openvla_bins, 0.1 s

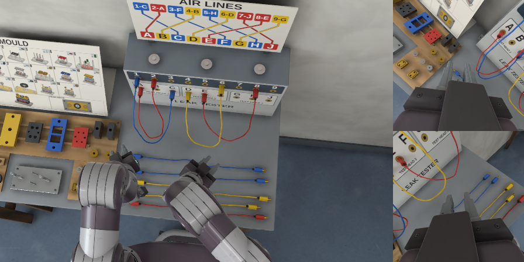R 47 106 1347, 45 -34 82, 75 64 -15, 27. L -243 69 1326, -24 -43 87, 87 -49 0, 27. Base. Camera 1487, 0 -28 -96

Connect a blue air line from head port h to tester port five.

140 131 134 127 131 142 74 128 130 137 126 122 115 74 128 128 128
